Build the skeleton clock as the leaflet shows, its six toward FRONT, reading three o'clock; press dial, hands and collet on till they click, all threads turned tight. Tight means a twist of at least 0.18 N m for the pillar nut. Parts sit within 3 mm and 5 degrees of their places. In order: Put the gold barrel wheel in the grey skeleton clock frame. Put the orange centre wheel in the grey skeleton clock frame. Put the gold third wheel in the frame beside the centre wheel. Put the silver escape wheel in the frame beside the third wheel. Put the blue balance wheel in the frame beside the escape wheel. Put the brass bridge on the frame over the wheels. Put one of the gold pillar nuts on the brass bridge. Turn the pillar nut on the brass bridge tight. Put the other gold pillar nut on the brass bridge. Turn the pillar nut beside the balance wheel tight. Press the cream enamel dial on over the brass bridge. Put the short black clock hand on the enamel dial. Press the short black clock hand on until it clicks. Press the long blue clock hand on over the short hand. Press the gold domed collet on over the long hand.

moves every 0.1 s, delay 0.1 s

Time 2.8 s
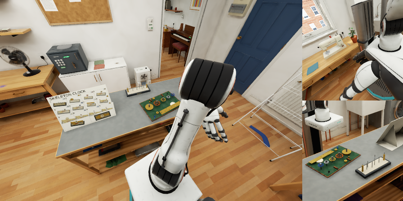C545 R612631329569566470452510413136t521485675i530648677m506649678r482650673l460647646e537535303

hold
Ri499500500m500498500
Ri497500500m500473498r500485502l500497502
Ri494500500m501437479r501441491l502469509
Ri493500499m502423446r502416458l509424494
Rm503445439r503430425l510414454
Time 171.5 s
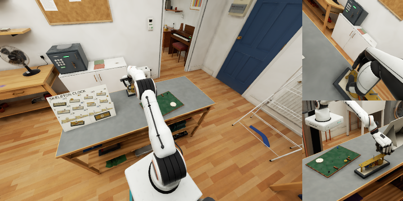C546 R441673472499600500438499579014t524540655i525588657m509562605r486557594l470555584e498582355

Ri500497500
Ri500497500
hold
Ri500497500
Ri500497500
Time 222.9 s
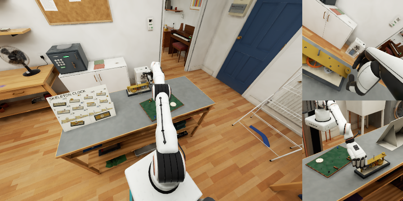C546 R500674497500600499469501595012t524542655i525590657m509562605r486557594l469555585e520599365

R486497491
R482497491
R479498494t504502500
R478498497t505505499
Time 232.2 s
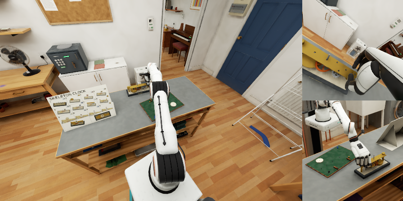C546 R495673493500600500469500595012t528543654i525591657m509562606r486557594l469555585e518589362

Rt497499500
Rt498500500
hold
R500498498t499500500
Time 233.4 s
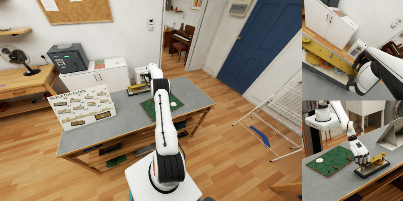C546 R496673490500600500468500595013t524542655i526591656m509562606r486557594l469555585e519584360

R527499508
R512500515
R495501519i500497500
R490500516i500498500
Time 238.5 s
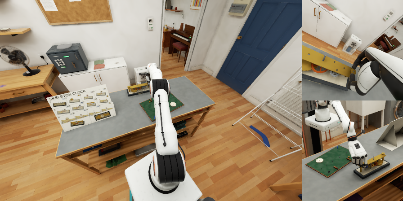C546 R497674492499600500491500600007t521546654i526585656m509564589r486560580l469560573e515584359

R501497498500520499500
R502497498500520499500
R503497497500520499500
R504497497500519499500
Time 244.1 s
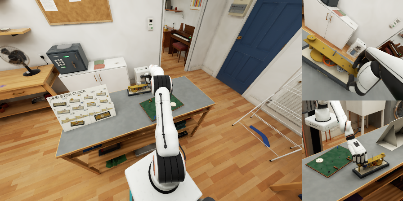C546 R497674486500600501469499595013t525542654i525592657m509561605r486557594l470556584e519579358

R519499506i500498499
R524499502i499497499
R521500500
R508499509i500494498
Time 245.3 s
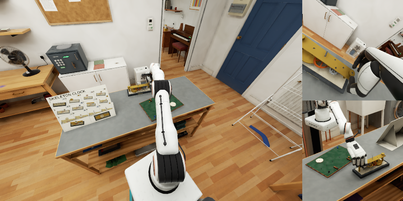C546 R496674492500600500468500595019t521536656i525591656m509562605r486557594l470556584e517588361

R507499495t504510498
R520498492
R515497494
Rt498502499
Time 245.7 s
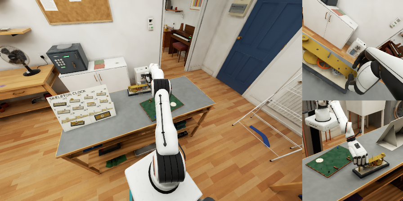C546 R499674490500600500469500595011t528544655i525591656m509562605r486557594l470556584e519584360

Rt498501499
Rt497501499
Rt497499500i500495500
Rt498498500
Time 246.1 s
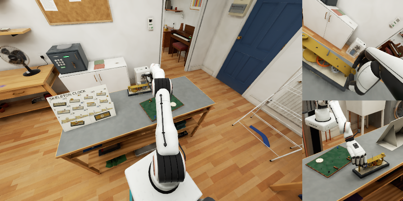C546 R499674490500600500469500595011t525544654i525591656m509562605r486557594l470556584e519584360

hold
R499499498i500495500
hold
Rt501508498i501493497m500500499r500500498l500500499
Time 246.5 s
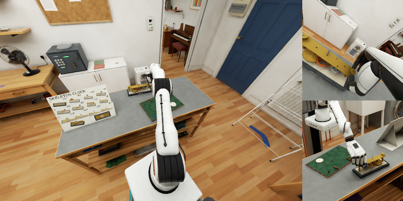C546 R499674490500600500469500595010t524542654i525586657m509561605r486557594l470556584e519584360

R500499498t502517494i503486492m500500496r500500496l501500496
Rt503523490i505479487m500500495r500500496
Rm500500495r500500496l501501496
R499498498500504500500t502521491i501478488m500500495r500500496l501501496
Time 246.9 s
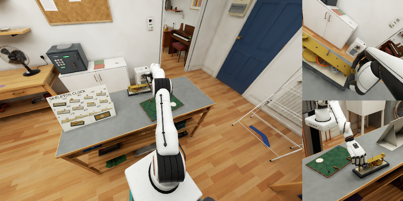C546 R499674490500600500469500595004t525547653i535583655m509561600r486557589l470556580e519584360

R500498499500511500500t503521491i495480489m500500496r500501496
R502497500501517500500i493486492m500500496r500501496l500501497
R501497500501519500500t508522491i492486493m500500496r500501496l500501497
R503497501500520499500t509521490i495484491m500500496r500501496l500501497
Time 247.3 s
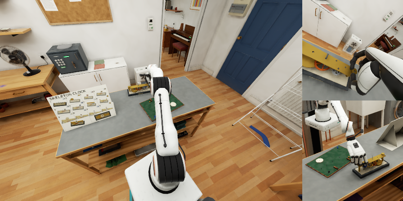C546 R498674489499600500489500599000t526554651i531577653m509562594r486558584l470558576e517580358

R508496502500520499500t501518492i499483491m500501496r500501496l500501497
R508496502500520499500t500518492r500501497
R509495499500520499500t500515493i503484491m500502498r499502498l500501498
R508496498501520499500t500517492i503483490m500502498
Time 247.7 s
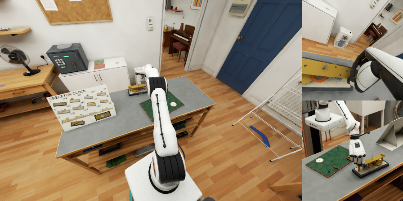C546 R498674489500600500519500598000t528559651i528573654m509563590r486559580l469559573e512581357

R508496499501520500500t500517491i503482489r499502499
R508497499500520500500t500518490r500502499
R508497498500520500500t500519489i504481488
R507497498500516499500t500520489
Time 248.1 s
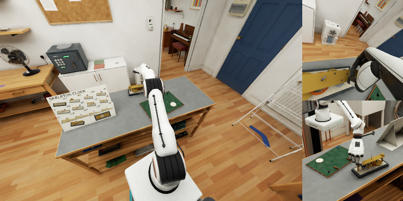C546 R498674489500600500546500589000t528559653i527572655m509564589r486561579l469559572e508584358

R507498498500509499500i504481487
R507498498500503500500t500521488i504480487
hold
Rt501521488
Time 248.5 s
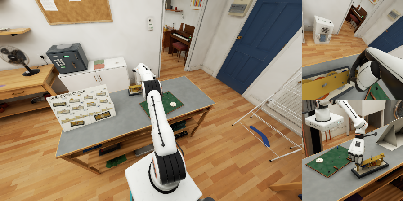C546 R498674489500600500552500585000t527559653i527572656m509564589r486561579l469559572e507586359

Rt500519489i503482487m500500501r500500501l500500501
Rt499507495i501495494m500501504r500498505l502497503
R506498498t497490502i498511499m500496512r500496511l501499506
Rt497484502i497518501m500498511r500498507l501498507
R507497499i497517502m500499505r500499504l500499505
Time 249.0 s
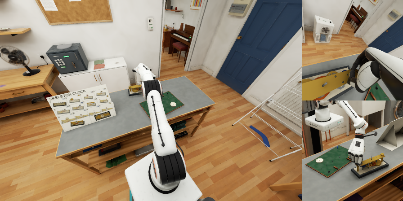C546 R498674489500600500552500585000t525551654i527579654m509561599r486558588l469557578e507586359

Ri497516503m500500503r500500503l500499502
Rt500497500i499506501m500499505l500500502
Ri500500499m500499505r500500503l500500502
Rm500501503r500500503l501500502
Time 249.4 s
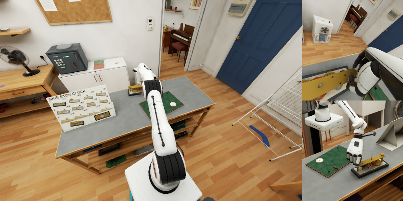C546 R499674489500600500553500585014t524542655i524593657m509561604r486558591l469556581e507586359

Ri500498500l501500502
Rl501500502
hold
Rl500499502
R502499498500493500500l500499501
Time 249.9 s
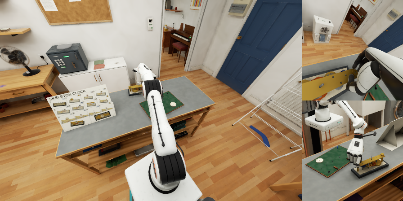C546 R499674489500600500553500585013t524542655i524592657m509562605r486558594l470556584e507586359

R506500497500480500500
R509499496500471500500
R507499497500471501500
R503499499500475501500
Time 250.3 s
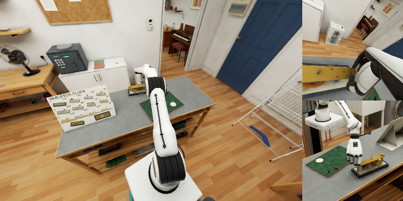C546 R501674488501600499520500598013t524542655i524592657m509562605r486557594l470555585e513579357

R501499500500476501500
R500499499500477501500i500499500
R501499500501477501500
R501499500500477502500
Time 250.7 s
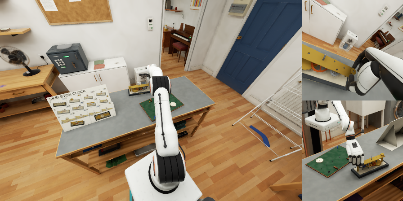C546 R502674488502600500484500599013t524542655i524591657m509562605r486557594l470555585e518580358

R501499500500483502500
R500499499500492502500
hold
R499499499500500501500
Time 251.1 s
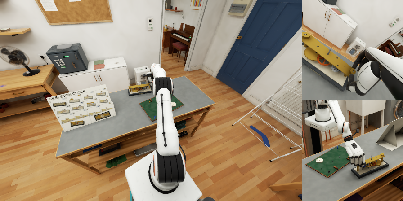C546 R502674489500600500469500595013t524542655i524591657m509562605r486557594l470555585e520582359

R500499499
hold
Rt500505500i500495500
R499498498
Ri501495500
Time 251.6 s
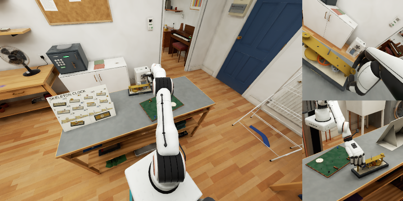C546 R502674489500600500469500595010t524544655i525589657m509562605r486557594l470555585e521582359

Rt500499499i500499499
R499499499t502507496i502491495m500500498r500500498l501501498
Rt502516492i503483491m500499495r500500496l501501496
Rt503522489i504478488r500500496
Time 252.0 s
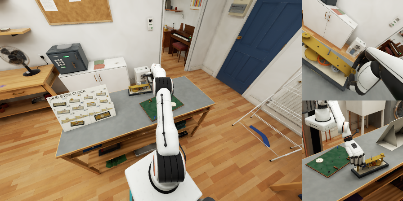C546 R501674489500600500469500595006t524546654i525586656m509562603r486558592l470556583e520582359

Ri504480489m500500495r500500496l501501496
Rt503522490i504479489m500500495r500500496l501501497
R499498498500504500500r500500496l501501497
R499498498500511500500m500500496r500501496l500501497
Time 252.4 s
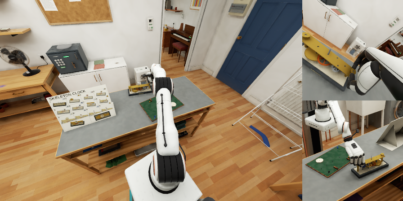C546 R501674488500600500471500596005t524547654i525585656m509561596r486557587l470557578e520582359

R499498498500517500500m500500496r499501496l500500497
R500498498501519499500m500500496r499501496l500501497
R500497498501515499500t506522490m500501496r499501496l500501497
hold
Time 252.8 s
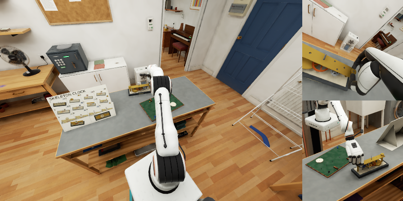C546 R501674488499600500494500600005t520547654i526585656m509562591r486558582l469559574e517578357

hold
Rm500502499r500502499l500501499
hold
R501498498500505500500
R500498498500511500500
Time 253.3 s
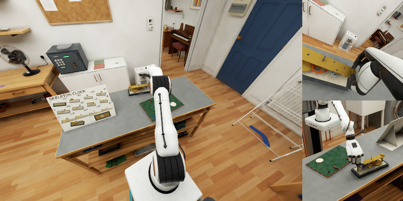C546 R501674488500600500496500600006t520547654i526585656m509564589r486560580l469560573e516578357

R500498498500512500500t509522489r500501499
hold
hold
hold
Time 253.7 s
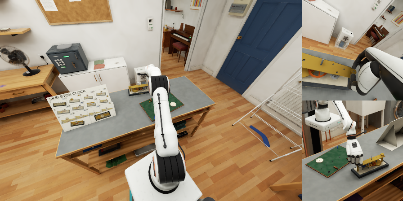C546 R501674488500600500507500600006t519547654i526585656m509564589r486561579l469560572e515578357

Rt506511495i501489495
R501497498t500499500i500499500
Ri500501500
Rt500499500i500501500
Rt501499499i500501499
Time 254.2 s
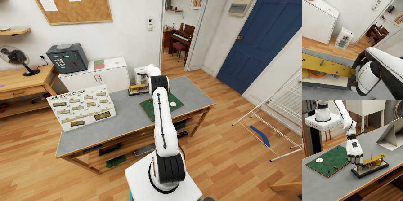C546 R501674488500600500507500600009t518545654i526588657m509564589r486561579l469560572e515578357

Rt501498499i500501499
Rt500497500i500501499
Rt500498500i500501499
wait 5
R500498500i500499500
hold
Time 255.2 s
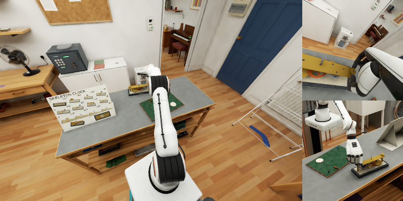C546 R501674488500600500508500600013t519543653i526590655m509564589r486561579l469560572e515578357

Ri500500501m500499502r500499501l500499501
Rt503500501m500498507r500498506l501497504
Ri499501501m500499507r500498506
R500497499t504498501i499503500m500500508l502496505
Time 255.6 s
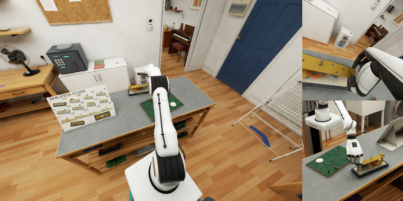C546 R501673488500600500508500600012t520542654i526590656m509562594r486559583l469558575e515578357

R500490499t502492500i498509500m500499508r500499503l501499506
R501482497t498487506i497513505m500499507r500500503
R507478491501499500500t498489506m500500505r500500503l500501504
R515482483500498500500r500500503l500500503
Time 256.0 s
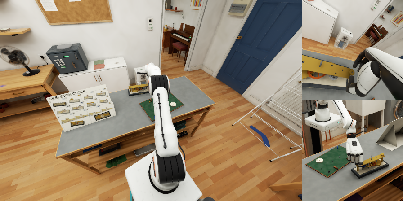C546 R502669488500600500508500600027t521532658i523601659m509562603r486558588l470556581e516574354

R525492474500495500500r500500503
R532502467499492500500r500500503l500500502
R536508464499490500500r500500503
R537510463499488500500t501500500r500499502
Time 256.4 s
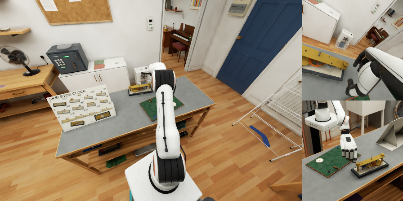C546 R513667476500600501499499600033t521529660i522604661m509562605r486558592l469556584e523562346

R535510464499488500500l501500500
R533509467499489501500r500499501
R531509468499488501500
R532509467498488501500
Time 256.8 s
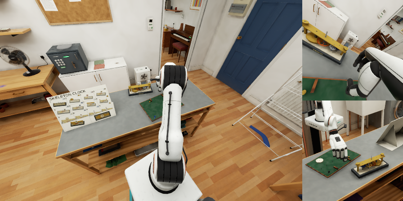C546 R528671462501600501481499598033t522529660i522604661m509562605r486557594l470556584e531555340

R534509465499487500500
R536510463499487500500
R539511460499486501500
R539511460498487501500
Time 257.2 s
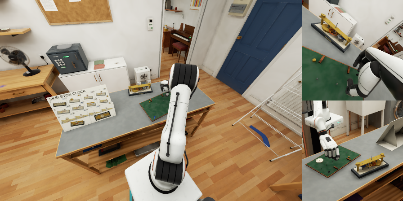C546 R543675447501600501462499593033t522529660i522604661m509562605r486557594l470556584e539552335

R536511462498489501500
R530509468499491501500
R526509473499493500500
R519509480498496500500
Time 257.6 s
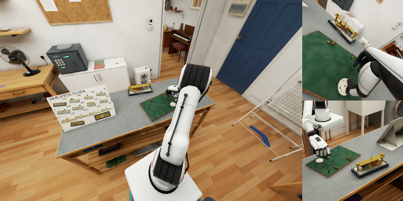C545 R557679432500600502448498586033t522529660i522604661m509562605r486557594l470556584e547552331

R513510485498498500500
R507507491
hold
hold
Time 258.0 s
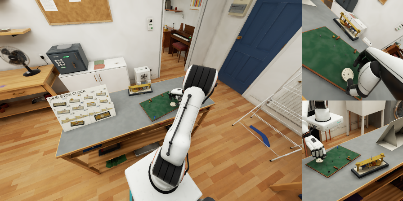C545 R562683427500600500446500584033t522529660i522604661m509562605r486557594l470556584e549553331

hold
hold
R499500499
R498501498
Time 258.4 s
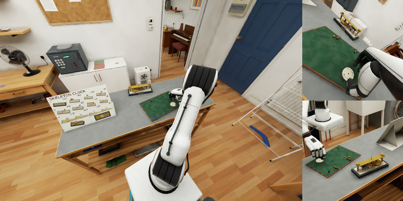C545 R562683427500600500446500584033t522529660i522604661m509562605r486557594l470556584e549553331

R497503497500499500500
R496503497
R496504497
R496504498
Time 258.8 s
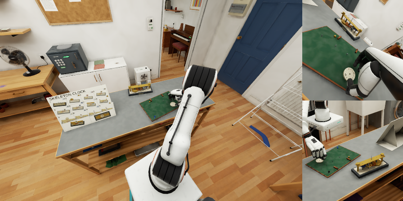C545 R561685426500600500445500584033t522529660i522604661m509562605r486557594l470556584e549553332

R497504498
R498504498
R499504499
R499504499
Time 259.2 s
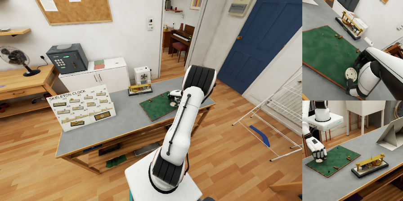C545 R560687426500600500445500584033t522529660i522604661m509562605r486557594l470556584e549554333

R499504499
R500505499
R500505499
R500505499
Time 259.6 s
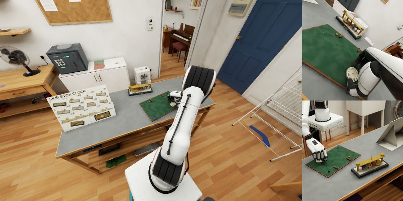C546 R560690426500600500445500584033t522529660i522604661m509562605r486557594l470556584e550555334

R499504499
R500504499
R500503499
R499499499
Ri500501501
